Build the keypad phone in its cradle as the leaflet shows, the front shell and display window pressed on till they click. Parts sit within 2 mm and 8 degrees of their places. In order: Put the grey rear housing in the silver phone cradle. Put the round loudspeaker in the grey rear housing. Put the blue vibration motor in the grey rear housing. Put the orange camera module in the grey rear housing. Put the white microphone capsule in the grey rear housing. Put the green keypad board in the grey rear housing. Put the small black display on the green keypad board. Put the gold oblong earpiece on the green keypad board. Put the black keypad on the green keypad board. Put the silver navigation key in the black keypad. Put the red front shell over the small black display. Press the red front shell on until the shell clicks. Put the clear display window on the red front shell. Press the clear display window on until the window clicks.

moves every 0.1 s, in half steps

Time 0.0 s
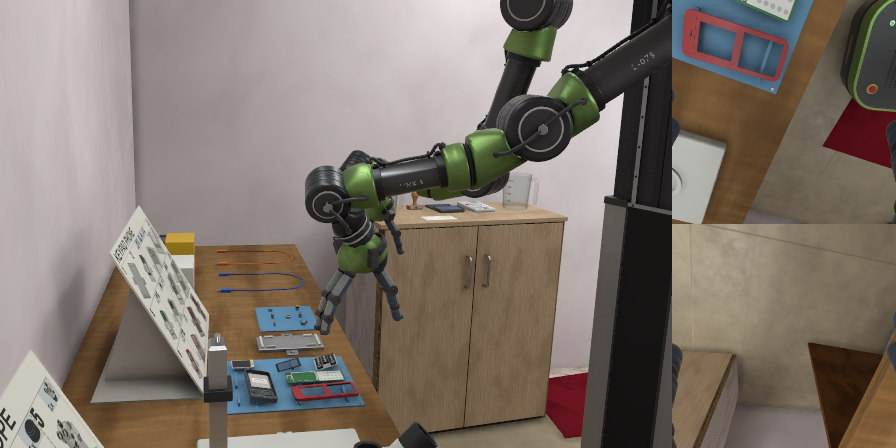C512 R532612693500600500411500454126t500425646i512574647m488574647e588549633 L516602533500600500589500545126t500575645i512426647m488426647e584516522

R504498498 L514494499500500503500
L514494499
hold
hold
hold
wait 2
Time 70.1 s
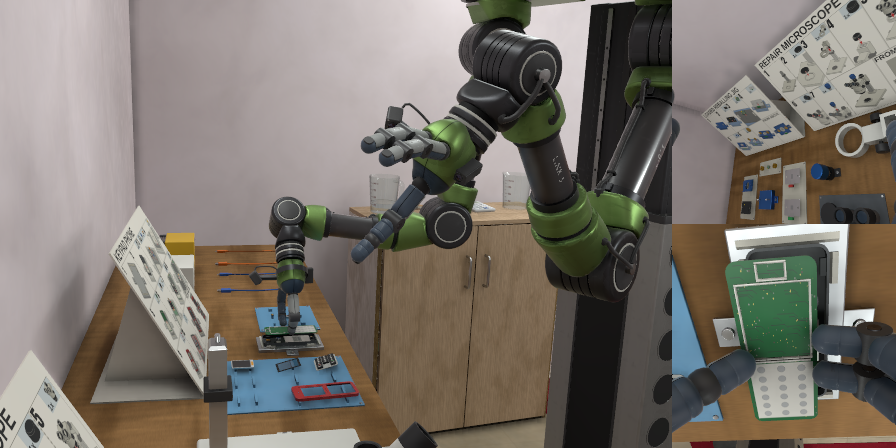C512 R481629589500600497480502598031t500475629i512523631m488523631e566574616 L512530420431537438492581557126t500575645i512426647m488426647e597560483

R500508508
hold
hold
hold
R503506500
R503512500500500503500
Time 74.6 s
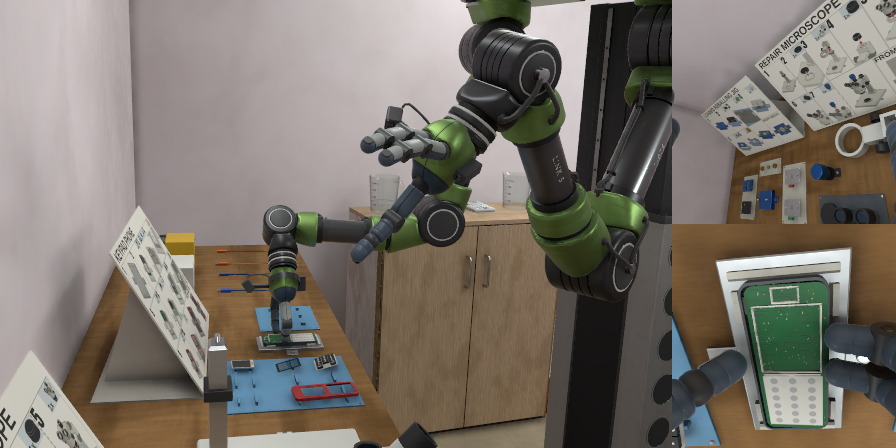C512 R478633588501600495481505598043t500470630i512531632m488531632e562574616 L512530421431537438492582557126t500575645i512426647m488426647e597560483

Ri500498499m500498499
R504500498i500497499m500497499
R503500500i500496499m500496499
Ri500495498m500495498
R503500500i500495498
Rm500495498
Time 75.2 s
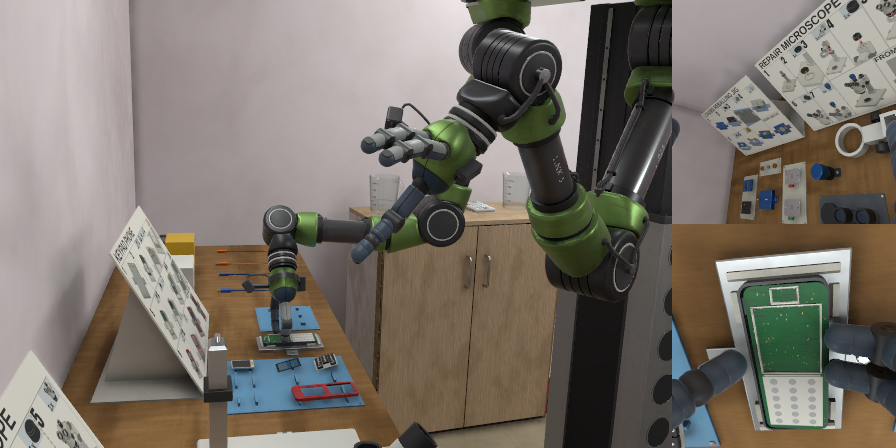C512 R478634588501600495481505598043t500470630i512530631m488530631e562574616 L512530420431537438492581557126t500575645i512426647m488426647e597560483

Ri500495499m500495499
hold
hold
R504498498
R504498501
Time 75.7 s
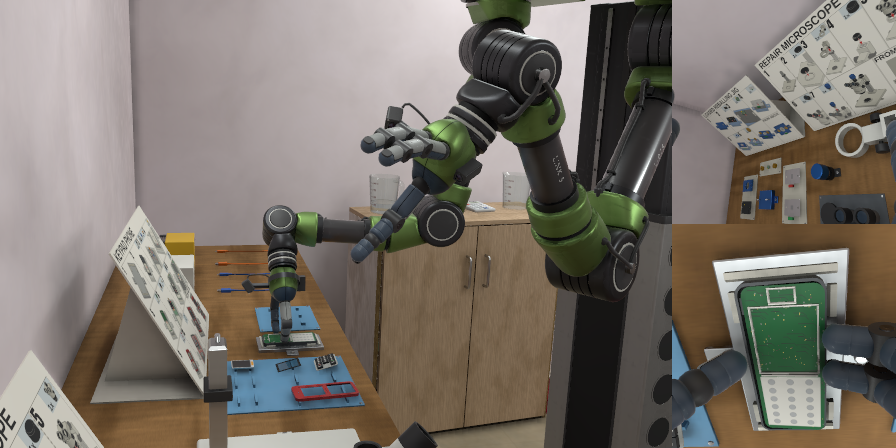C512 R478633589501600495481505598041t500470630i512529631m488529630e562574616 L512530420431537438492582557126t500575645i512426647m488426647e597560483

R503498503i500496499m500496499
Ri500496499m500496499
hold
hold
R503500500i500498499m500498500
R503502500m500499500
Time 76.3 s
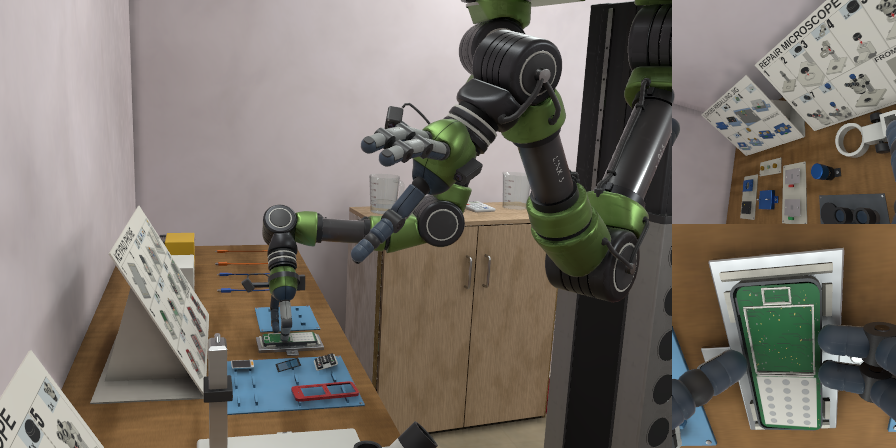C512 R477633589501600495481505598039t500470630i512527630m488527630e562573616 L512530420431537438492582557126t500575645i512426647m488426647e597560483

R503502503i500499500
R503502503
R503500506i500501500m500501500
R502498507i500502500m500502500
hold
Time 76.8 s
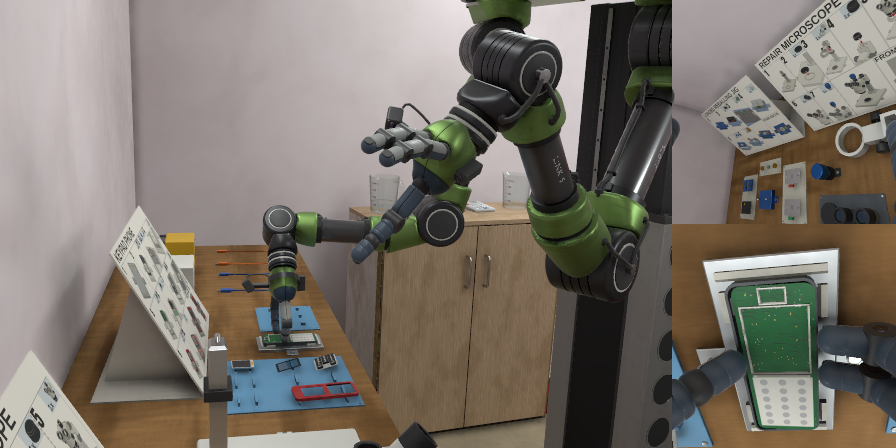C512 R477634590501600495481505598039t500470630i512527630m488527630e562573616 L513530420431537438492581557126t500575645i512426647m488426647e597560483

R501496501
R503496500
hold
hold
hold
R503500494
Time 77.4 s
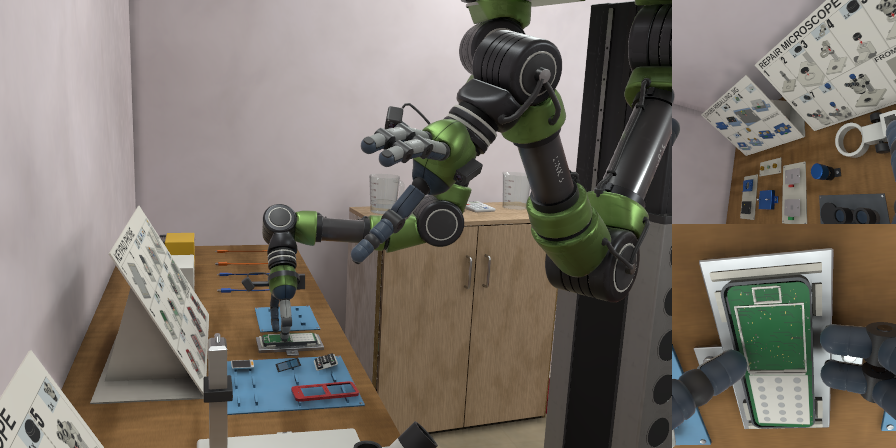C512 R477633591501600495481505598041t500470630i512528630m488528630e562573616 L512530420431537438492581557126t500575645i512426647m488426647e597560483

R504500490
R505500488
R505498491
R504498493
hold
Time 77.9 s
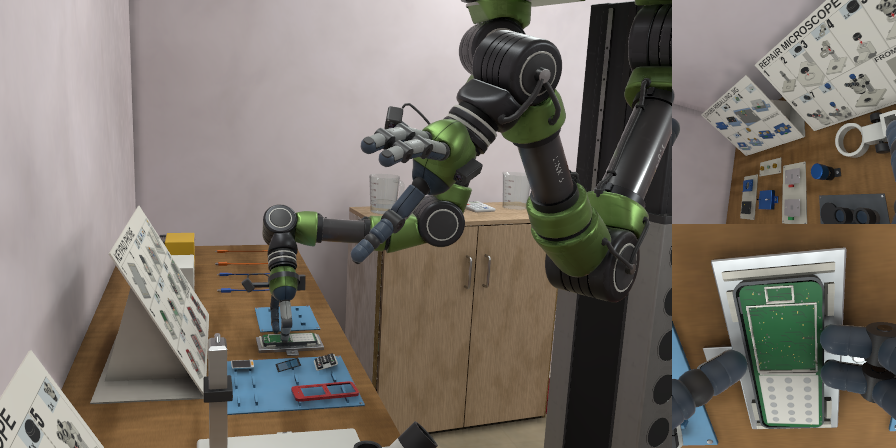C512 R478633589501600495481505598041t500470630i512528630m488528630e562574616 L512530420431537438492581557126t500575645i512426647m488426647e597560483

R504500496
R504500496
hold
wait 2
R504498498
R504498496
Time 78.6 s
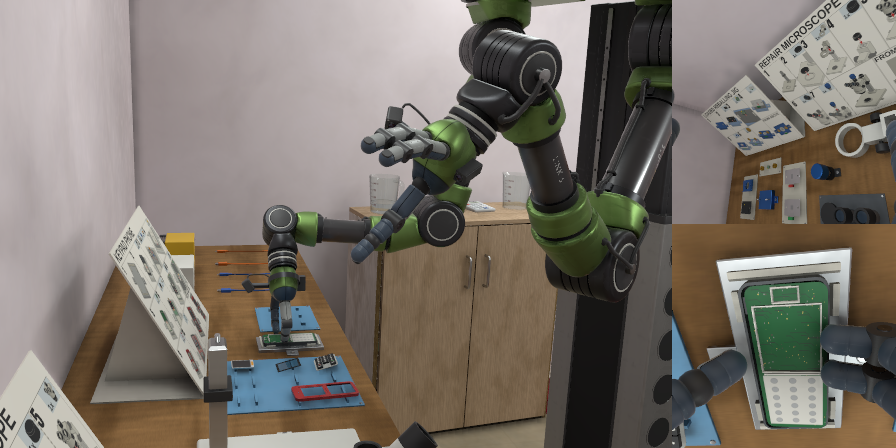C512 R478633588501600495481505598041t500470630i512528630m488528630e562574616 L512530420431537438492581557126t500575645i512426647m488426647e597560483

R505500494
R504500493
hold
hold
hold
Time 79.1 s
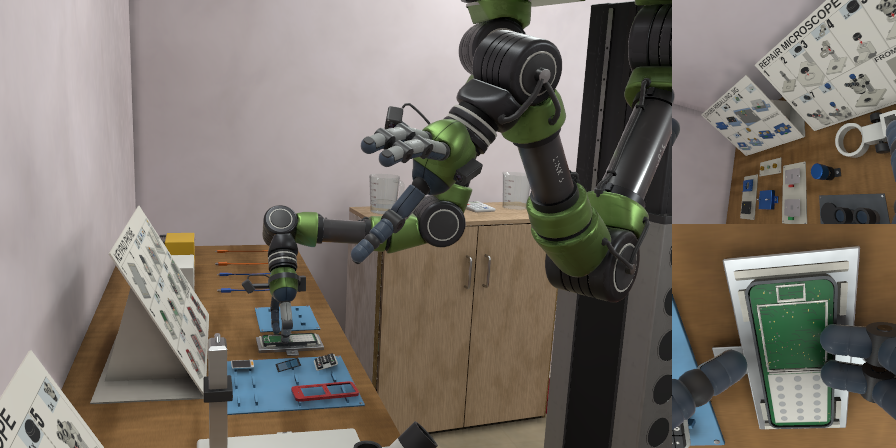C512 R478633587501600495481505598041t500470630i512528630m488528630e562574616 L512530420431537438492581557126t500575645i512426647m488426647e597560483

R503488500
R501476496t500503499i500499500m500498500
R492468479t500503500i500498500
R479470458t500503499
R464478433t500501500
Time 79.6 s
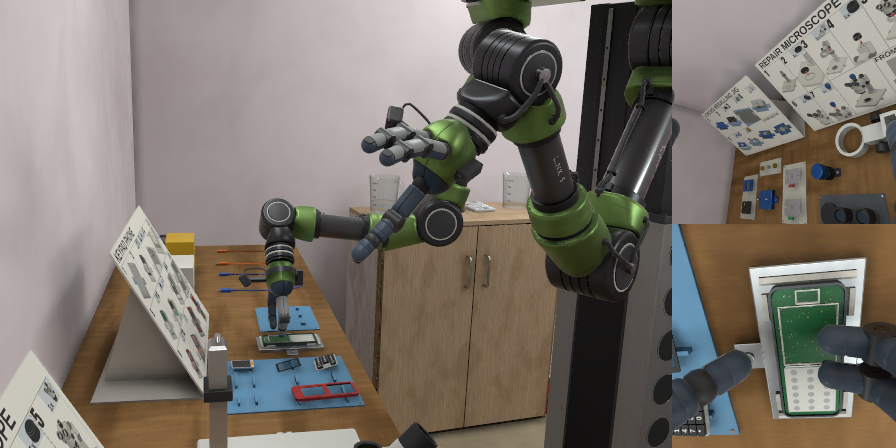C512 R476629584501600495481505598036t500473629i512526630m488526630e560573615 L513530420431537438492582557126t500575645i512426647m488426647e597560483

R453486415
R447494404501500501500
R445496403
R451498411501500501500
R460498425
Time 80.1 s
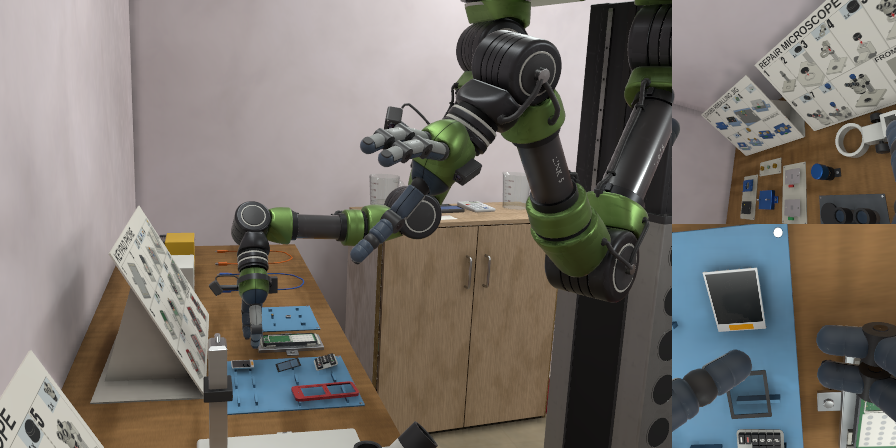C512 R465628566501600496481504598036t500473629i512526630m488526630e547567607 L512530420431537438492582557126t500575645i512426647m488426647e597560483

R471500443
R480502460
R491502478
hold
hold
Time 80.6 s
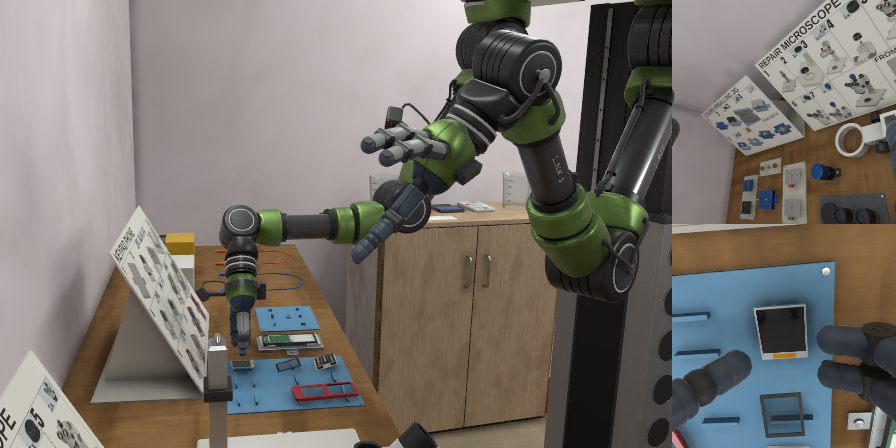C512 R460628558501600496481504598036t500473629i512526630m488526630e541564603 L512530420431537438492582557126t500575645i512426647m488426647e597560483

R504500498
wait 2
R504512498
R506524500
R506532500
R504528501
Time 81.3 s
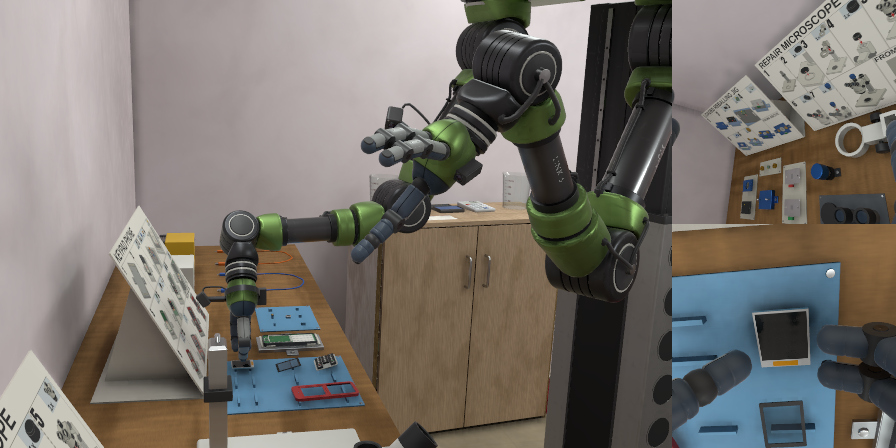C512 R461632558501600496481504598036t500473629i512526630m488526630e540563603 L512530420431537438492581557126t500575645i512426647m488426647e597560483

R504520501
R504514501
R504508498
R504506498
hold
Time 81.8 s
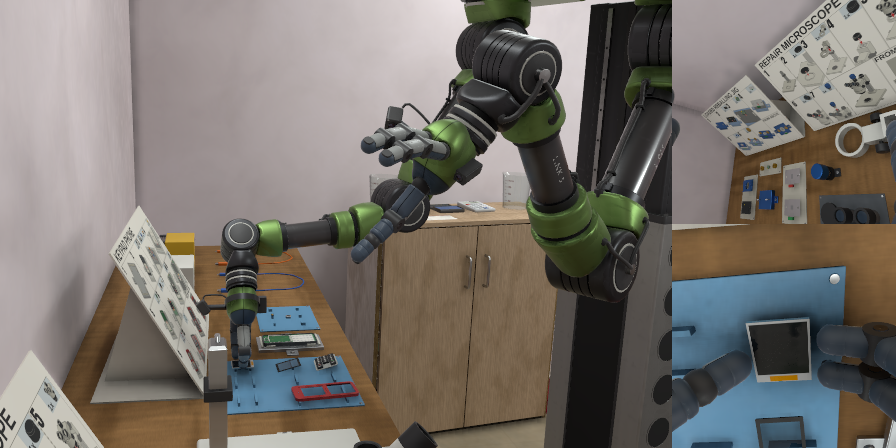C512 R461635558501600496481504598036t500473629i512526630m488526630e540563603 L512530420431537438492581557126t500575645i512426647m488426647e597560483

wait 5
R506498500
hold
hold
hold
Rt500504500i500496500m500496500
Rt500511500i500489500m500488500
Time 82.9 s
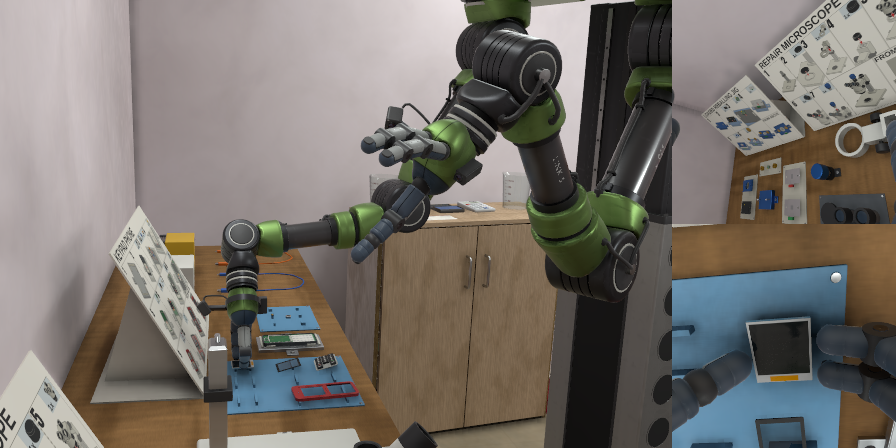C512 R461635558501600496481504598036t500473629i512526630m488526630e540563603 L512530420431537438492581557126t500575645i512426647m488426647e597560483

Rt500502500i500499500m500499500
Rt500502500i500498500m500498500
Rt500501500m500499500
Rt500504499i500497500m500496500
Rt500503500m500497500
Rt500500501i500496500m500499500
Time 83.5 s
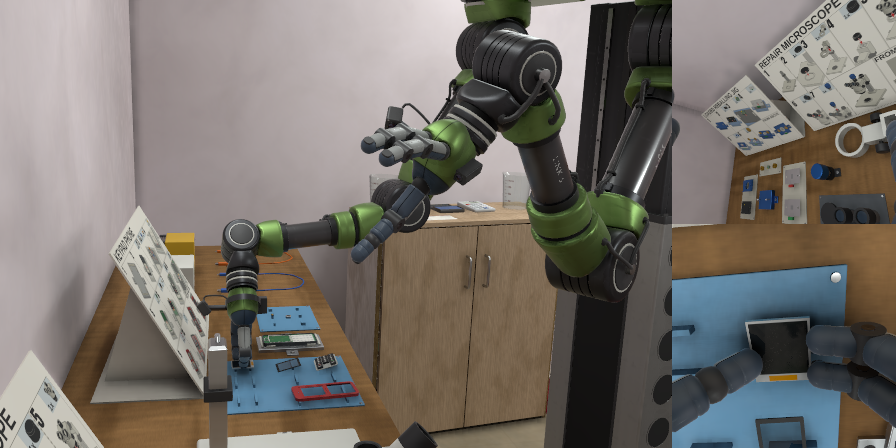C512 R461635558501600496481504598024t500479630i512520631m488520631e540563603 L512530420431537438492581557126t500575645i512426647m488426647e597560483

Rt500502499i500499499m500498499
Rt500503498i500499499
hold
Rt500504498i500498499m500497499
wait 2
R503490500
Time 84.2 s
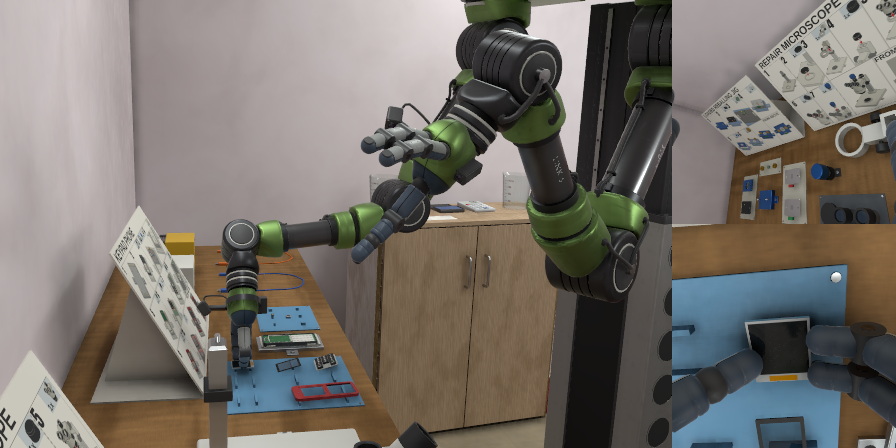C512 R461635558501600496481504598024t500479629i512520630m488520631e540563603 L512530420431537438492581557126t500575645i512426647m488426647e597560483

R504480501
R507468510
R513460521
R524464542
R533470561501500501500
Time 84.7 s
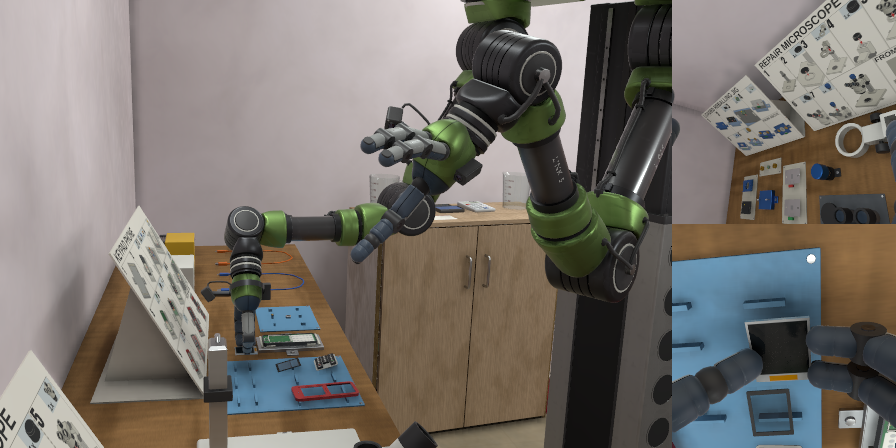C512 R463629562500600496481504598024t500479629i512521630m488520631e543565605 L512530420431537438492581557126t500575645i512426647m488426647e597560483

R546484583
R550492593
R550498596
R547502590
R541504576
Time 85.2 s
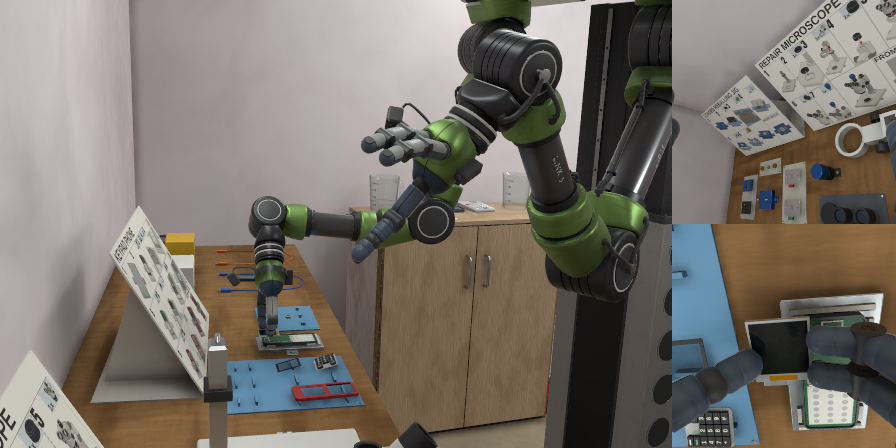C512 R472627581500600496481503598024t500479629i512521630m488520631e555571613 L513530420431537438492581557126t500575645i512426647m488426647e597560483

R535508562
R526512543
R517516529
R510514515
hold
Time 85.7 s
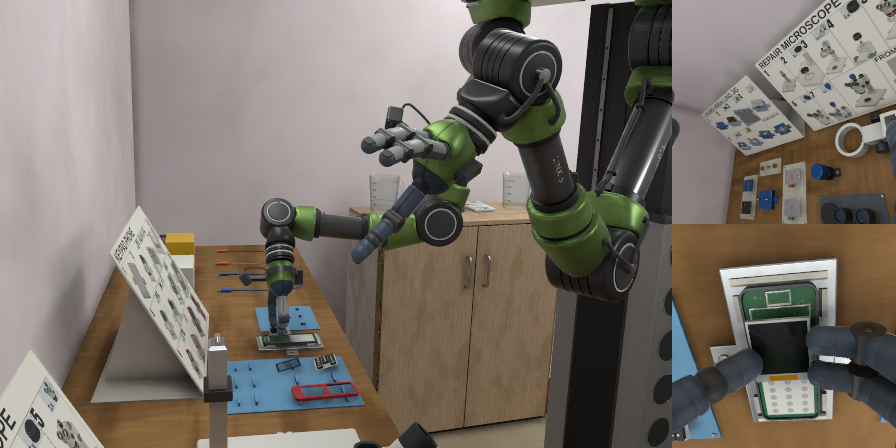C512 R476630589500600497481503598024t500479629i512521630m488520631e561573616 L512530420431537438492581557126t500575645i512426647m488426647e597560483

hold
hold
R503506500503500500500
R503512500
R503514500
R504512498500500500500
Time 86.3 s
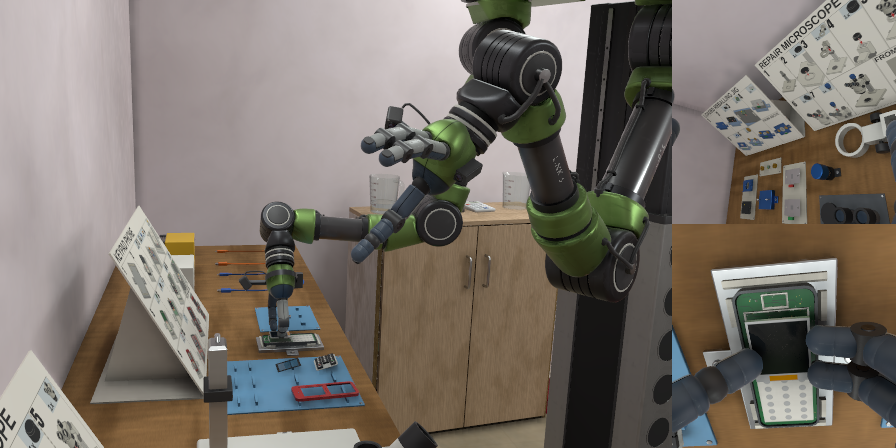C512 R476632590500600498481502598024t500479629i512521630m488520631e561573616 L512530420431537438492581557126t500575645i512426647m488426647e597560483

R504508498
R504506498
R503504500
hold
hold
hold
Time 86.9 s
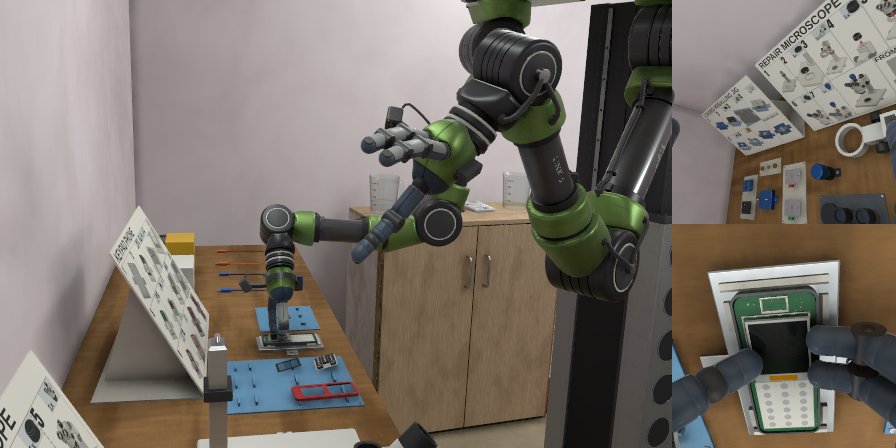C512 R476633590500600498481502598024t500479629i512521630m488520631e560573616 L512530420431537438492581557126t500575645i512426647m488426647e597560483

hold
hold
R503500497
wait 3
Rt500503499m500498499
Rt500501500i500499500m500499500
Rt500499500i500501500m500501500
Rt500498500i500503500m500502500
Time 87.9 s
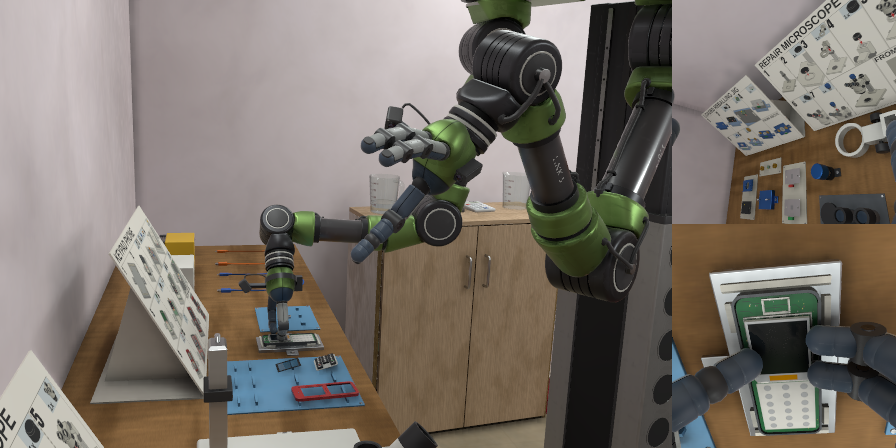C512 R476634589500600498481502598024t500479629i512521630m488520631e560573616 L512530420431537438492581557126t500575645i512426647m488426647e597560483

Rt500497500m500503500
Rt500497500
hold
hold
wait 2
R503488500t500505500i500495500m500494500
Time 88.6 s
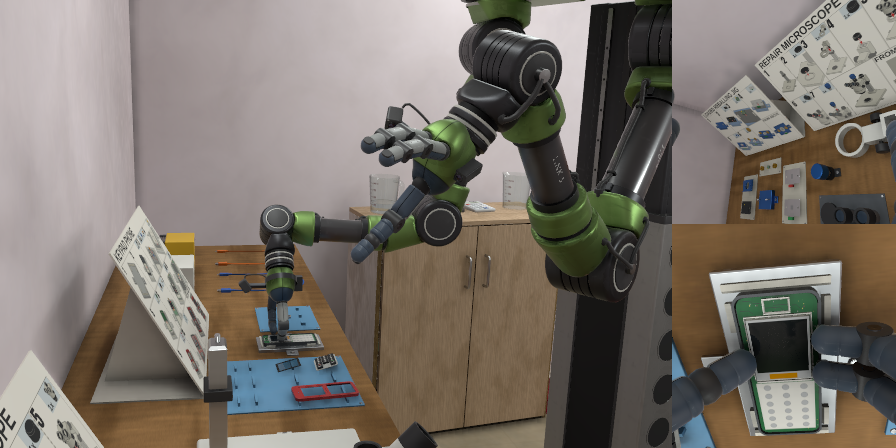C512 R476633589501600498481502598031t500476629i512523630m488523631e560573616 L512530420431537438492581557126t500575645i512426647m488426647e597560483

R503478503
R501468517500502500500t500505500
R499468537497504500500t500505500i500495500m500494499
R494474562497506500500t500505500i500495500
R490484584497508500500t500501500i500499500m500499500
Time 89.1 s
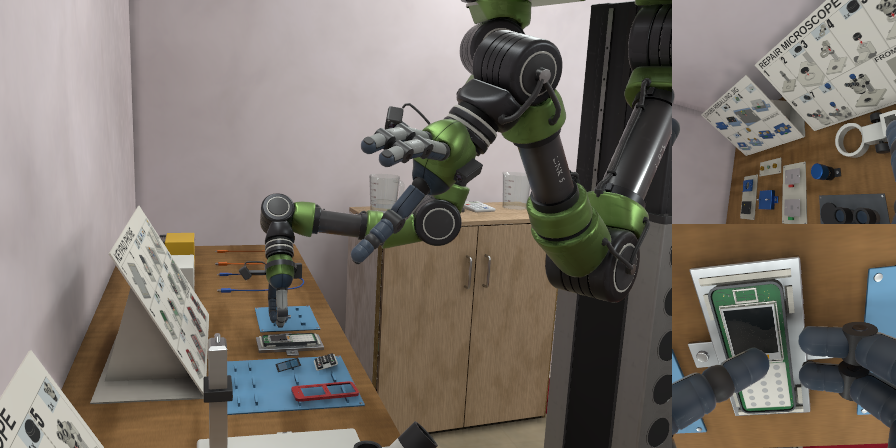C512 R475628594500600497482503598016t500483629i512517630m488515631e560573617 L512530420431537438492581557126t500575645i512426647m488426647e597560483

R487492602497510500500t500503498i500498499m500497499
R486496612497510500500t500501500i500499500m500499500
R486498612499510499500t500504498i500497499m500497499
R488500604499510499500t500505497i500496498m500496498
R491502590499508499500t500500501i500499501m500500501
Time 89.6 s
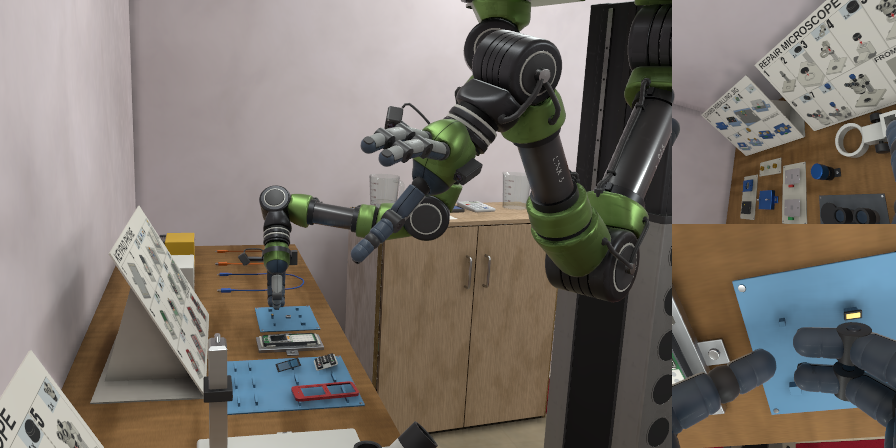C512 R471627619501600494490506599008t500488627i512513629m488512629e557572623 L512530420431537438492581557126t500575645i512426647m488426647e597560483

R494506574497506500500t500498502
R496508554500504500500m500502501
R499512537500504500500
R499510518m500501500
hold
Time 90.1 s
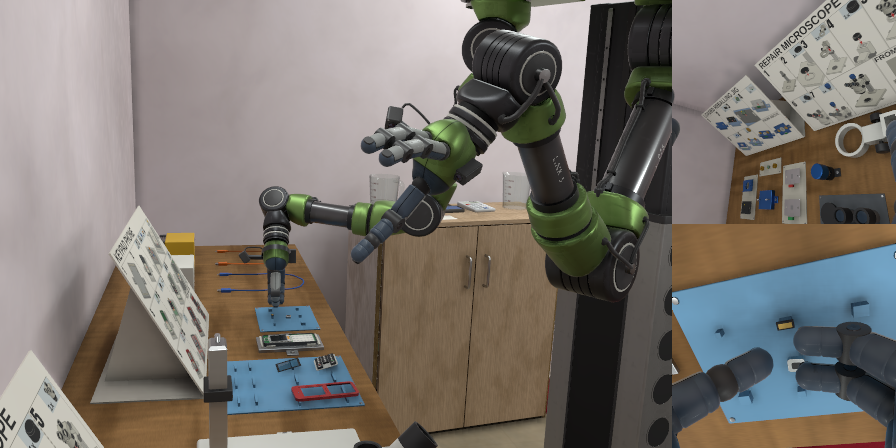C512 R470630629501600493493507599012t500485629i512514631m488514630e554571627 L512530420431537438492581557126t500575645i512426647m488426647e597560483

R501500501
hold
hold
R503510500
R504520498
R504526498
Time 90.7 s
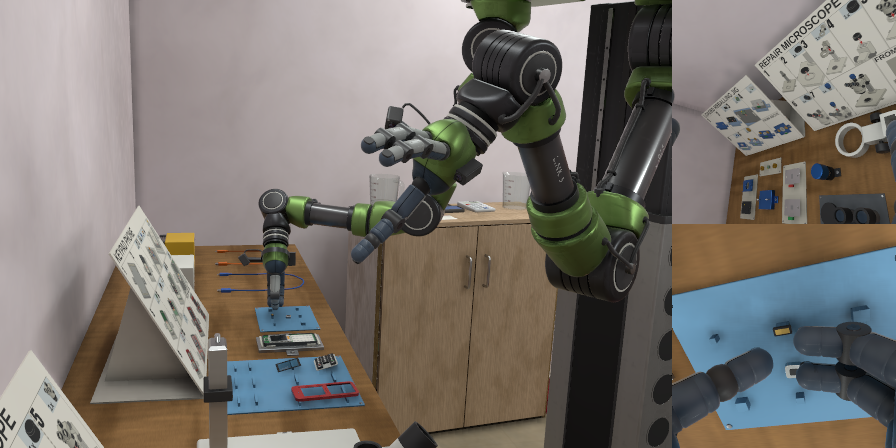C512 R470631629501600493493507600012t500485629i512514631m488514631e554570627 L512530420431537438492581557126t500575645i512426647m488426647e597560483

R504522498
R503516500
R503510500
R503506500
hold
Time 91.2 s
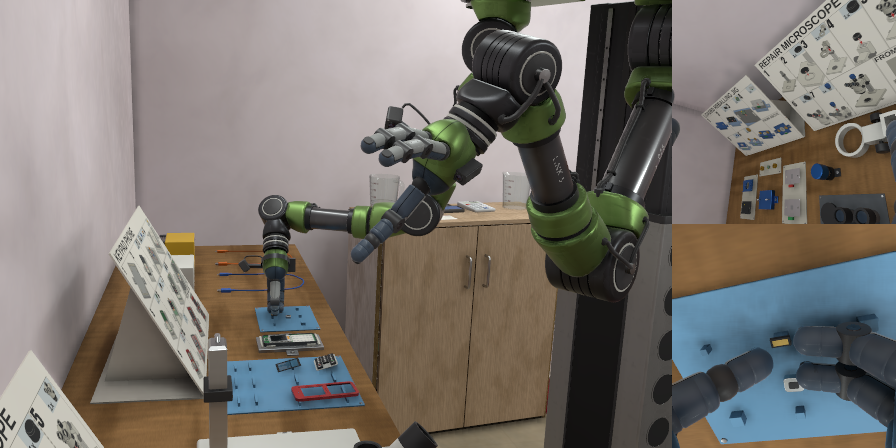C512 R470635629501600493493507600012t500485629i512514631m488514631e553570627 L512530420431537438492581557126t500575645i512426647m488426647e597560483

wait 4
R504500498
hold
hold
R503500500
hold
hold
hold
Rt500504500i500495500m500496500
Rt500505500m500495500
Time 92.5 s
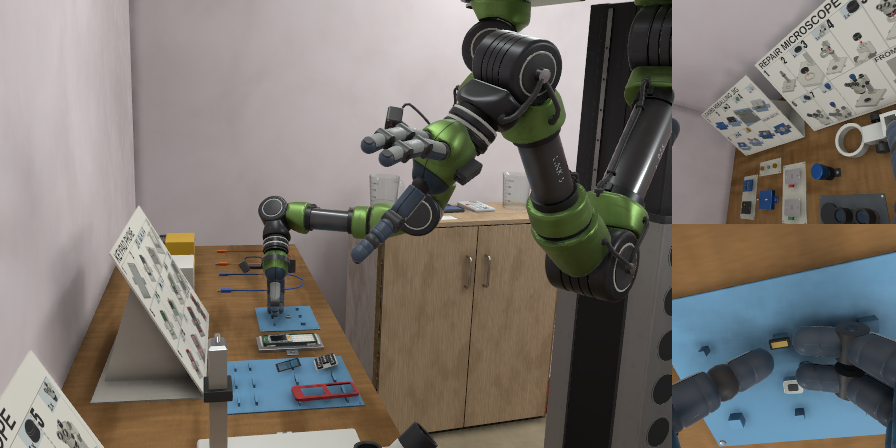C512 R470635629501600493493507600009t500487630i512512631m488513631e553570627 L512530420431537438492581557126t500575645i512426647m488426647e597560483

Rt500505500i500494500m500495500
Rt500505500i500494500m500495500
Rt500505500i500494500m500495500
Rt500501499i500498499m500499500
Rt500502498i500497497m500500499
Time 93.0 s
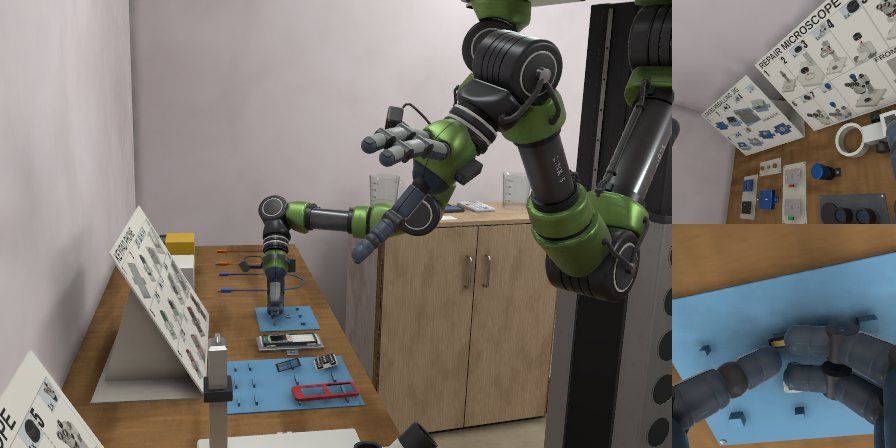C512 R470635629501600493493507600001t500490631i512509633m488507631e553570627 L513530420431537438492581557126t500575645i512426647m488426647e597560483

hold
hold
hold
R504488498
R504478496
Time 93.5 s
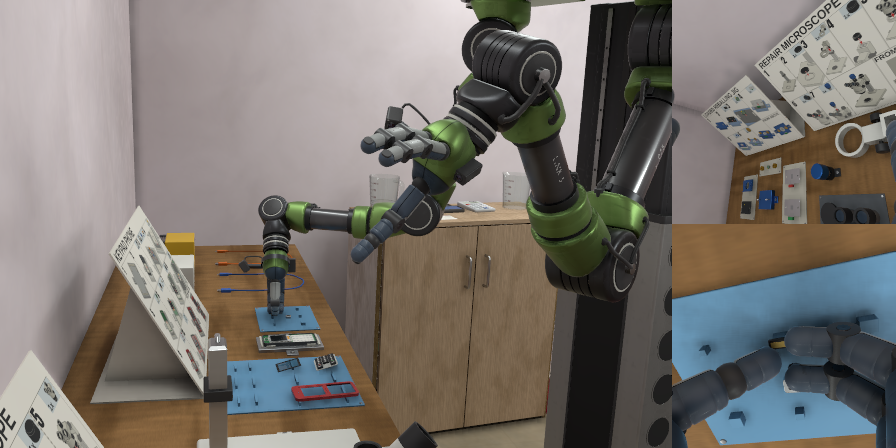C512 R470634629501600493493507600001t500490630i512509631m488507630e553570627 L512530420431537438492581557126t500575645i512426647m488426647e597560483

R504464484501498501500
R503460467
R503464440
R504474416
R505486395
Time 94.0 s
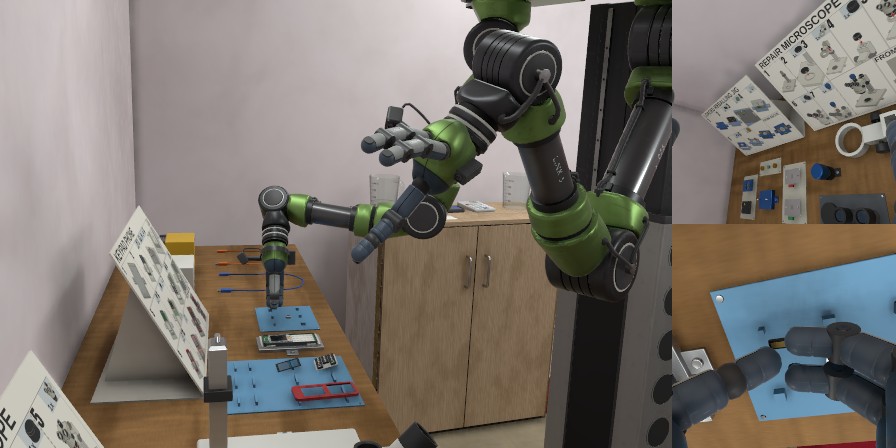C512 R470628619500600494492506600001t500490630i512509631m488507630e556571624 L512530420431537438492582557126t500575645i512426647m488426647e597560483

R504494381
R505498380499498499500
R506500385
R506502402
R505506418
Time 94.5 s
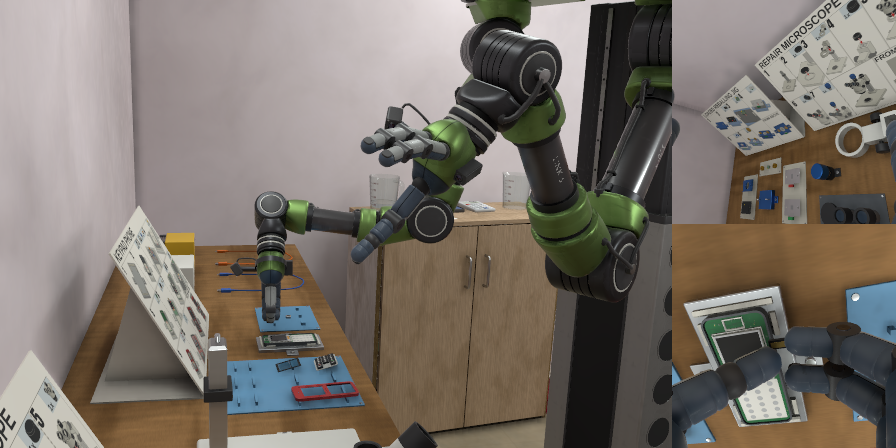C512 R471628595501600494491506599001t500490630i512509631m488507630e557572618 L512530420431537438492581557126t500575645i512426647m488426647e597560483

R506512440
R504514460
R503512479499500501500
hold
hold
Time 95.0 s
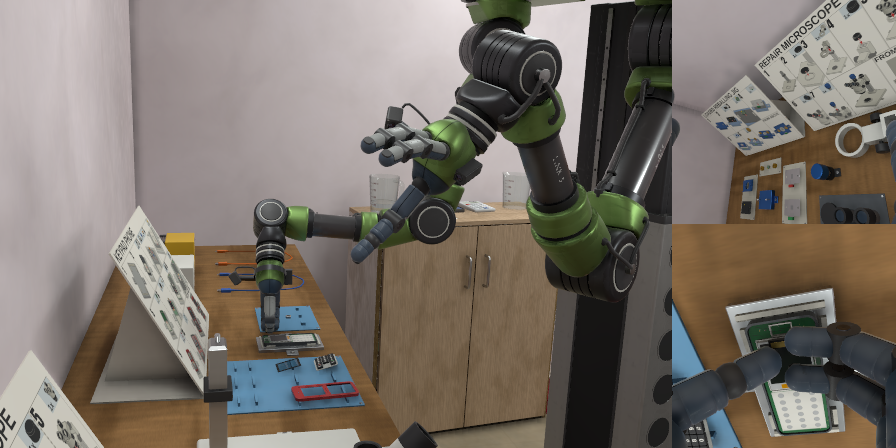C512 R471630588501600493491507599001t500490630i512509631m488507630e557572616 L512530420431537438492581557126t500575645i512426647m488426647e597560483

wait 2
R503506500
R503512500500498500500
R503514500
R503512500
R503508500
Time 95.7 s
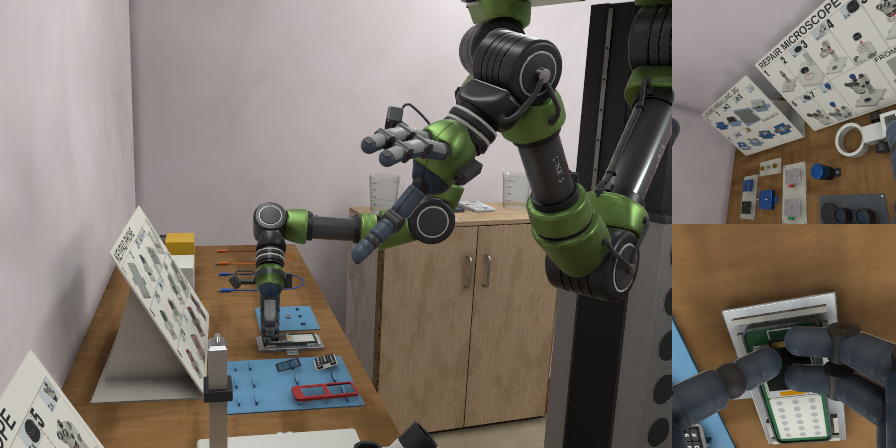C512 R471632588501600493490507599001t500490630i512509631m488507630e557572616 L512530420431537438492581557126t500575645i512426647m488426647e597560483

R504506498
hold
R504502498
hold
hold
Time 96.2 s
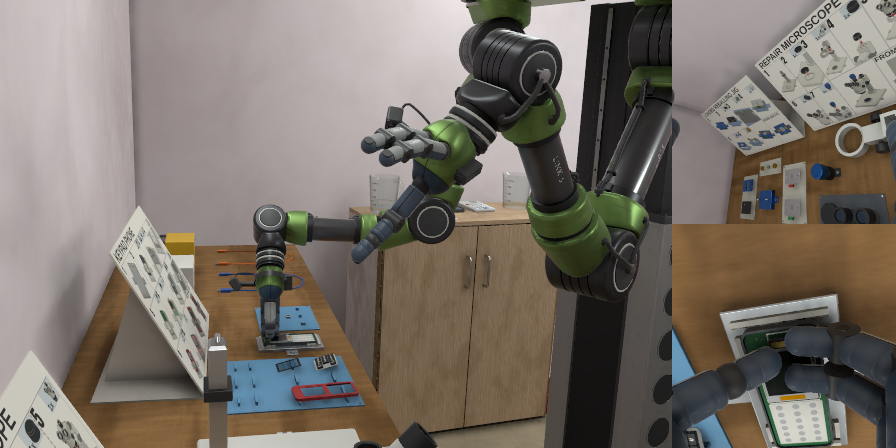C512 R471633588501600493490507599001t500490630i512509631m488507630e557572616 L512530420431537438492581557126t500575645i512426647m488426647e597560483

hold
R501500499
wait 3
R503498500i500498499
Rt500501500i500499500
Rt500499500i500501500m500501500
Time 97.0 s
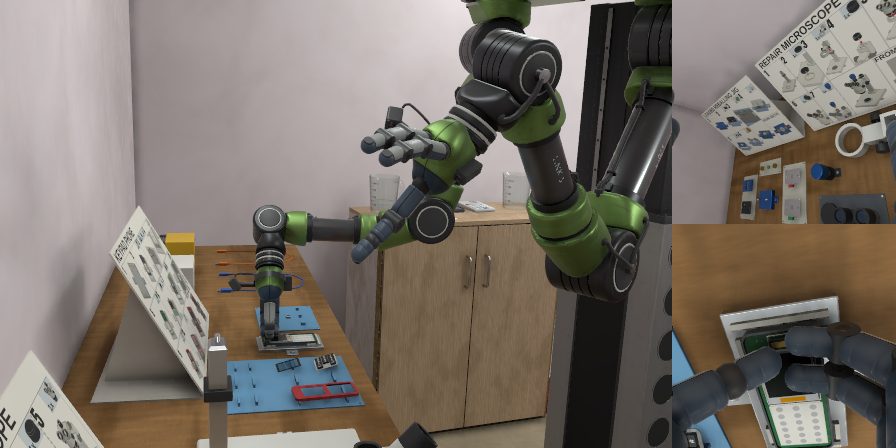C512 R471633588501600493490507599001t500490630i512509631m488507630e556572616 L512530420431537438492581557126t500575645i512426647m488426647e597560483

Rt500497500i500502500m500503500
Rt500496500i500504500m500504500
Rt500496500i500505500m500505501
Rm500504501
Ri500502499
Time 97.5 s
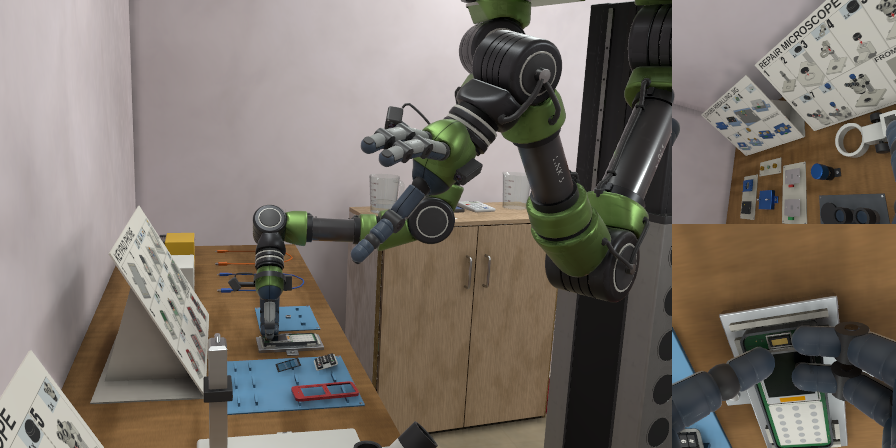C512 R471633588501600493490507599009t500486630i512513632m488511630e556572616 L512530420431537438492581557126t500575645i512426647m488426647e597560483

Rm500502500
hold
hold
R503486500t500492499i500507500m500508500
R503476500500498500500t500487499i500513500m500513500
R504472498501486501500
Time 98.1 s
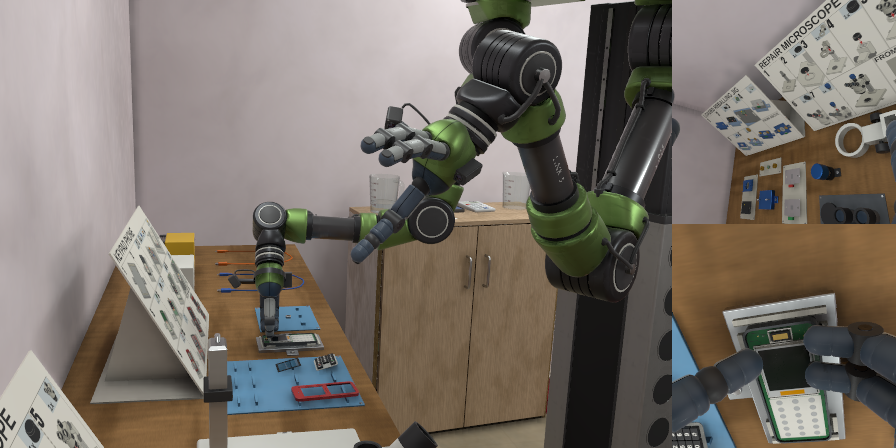C512 R471631588501600493490507599028t500477629i512522631m488522630e557572616 L512530420431537438492581557126t500575645i512426647m488426647e597560483

R504476498501472501500
R504480496503454503500t500497500i500503500
R505480494503442506500
R510478493503430517500
R517478491504424528500
